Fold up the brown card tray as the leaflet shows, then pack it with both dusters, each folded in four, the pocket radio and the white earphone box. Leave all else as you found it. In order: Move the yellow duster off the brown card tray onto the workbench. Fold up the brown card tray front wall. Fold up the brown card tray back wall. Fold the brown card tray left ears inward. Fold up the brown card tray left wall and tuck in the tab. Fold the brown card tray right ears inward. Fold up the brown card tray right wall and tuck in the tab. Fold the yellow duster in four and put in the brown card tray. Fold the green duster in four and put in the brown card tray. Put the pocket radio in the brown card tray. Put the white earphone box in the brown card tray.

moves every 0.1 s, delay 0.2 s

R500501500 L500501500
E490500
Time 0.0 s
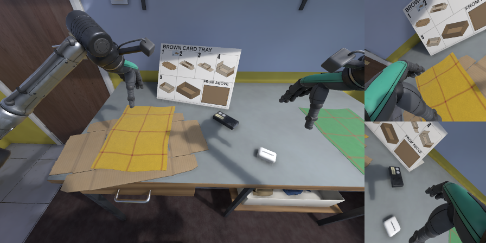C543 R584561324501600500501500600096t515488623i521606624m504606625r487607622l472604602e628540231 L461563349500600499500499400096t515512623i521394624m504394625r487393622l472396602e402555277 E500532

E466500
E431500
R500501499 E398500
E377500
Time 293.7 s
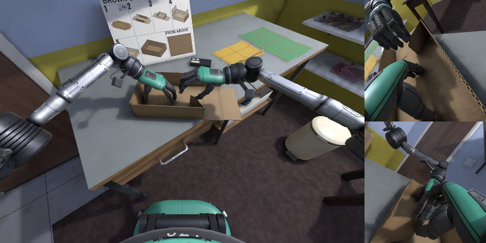C555 R508591341441581501419441502055t514512624i521581625m504582625r487582621l473585609e601559274 L476606348503600500400503503096t515513623i521394624m504393625r487393621l472396602e411564280 E500544

Lt500492502
Rt501501500
Lt500494501
L500507499499500501500t500495501m499503501
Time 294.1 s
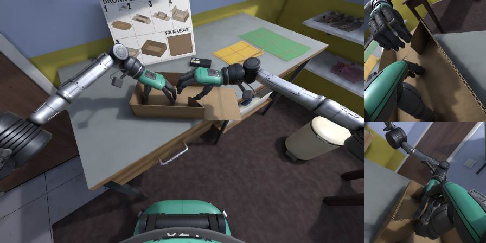C555 R507591340441581501419441502054t515512624i521581625m504582625r487582621l473585609e600559274 L476606348503600500400503503096t515512623i521394624m504392625r487393621l472396602e411564280 E500544

Rt501500500 Lt499496500
hold
Lm500504501
Lt500496501
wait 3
Lt501495501m500504501
Lt501496501
Lm500505502
Rt501499501
hold
L500508499
Lm500505501
Rt501501500
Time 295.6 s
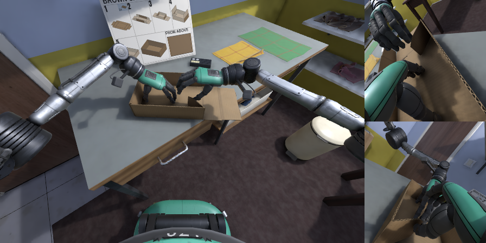C555 R507591340441581501419441502055t515511625i521581625m504582625r487582621l473585609e600559274 L476606348503600500400503503096t515511622i521394624m504393625r487393621l472396602e411564280 E500544

Rt501501499
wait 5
Rt500501500
hold
Lm500505500
hold
hold
Lt501496501
hold
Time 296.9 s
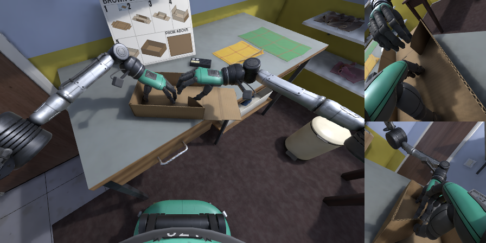C555 R507591340441581501419441502055t515511624i521581625m504582625r487582621l473585609e600559274 L476606348503600500400503503096t515512622i521394624m504394625r487393621l472396602e411564280 E500544

Lm501506502
hold
Rt500502501
hold
hold
Rt500501500
hold
hold
hold
Lm500505502
Rt500500499
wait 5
Lm500505501
hold
hold
Rt500500501
hold
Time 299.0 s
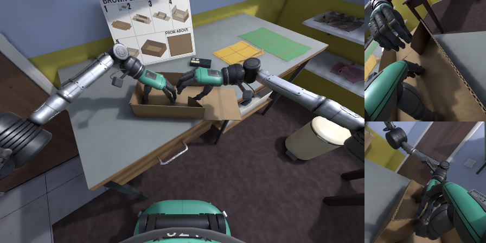C555 R507591340441581501419441502055t515511625i521581625m504582625r487582621l473585609e600559274 L476606348503600500400503503096t515511623i521394624m504394626r487393621l472396602e411564280 E500544

Lm500505501
Lm500505500
Rt501501500
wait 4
R501502501 Lm500506502
R503502502t501501499
R506501504
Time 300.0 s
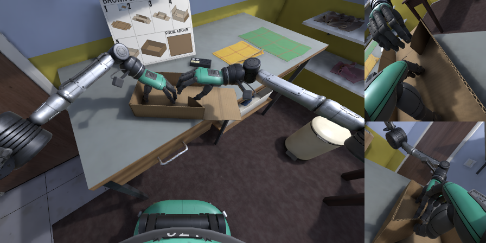C555 R507591340441581501419441502055t515512625i521581625m504582625r487582621l473585609e600559274 L476606348503600500400503503096t515511623i521394624m504393625r487393621l472396602e411564280 E500544

R508501504 Lt501497501
R510501504
R511502504t500499500
R511502504
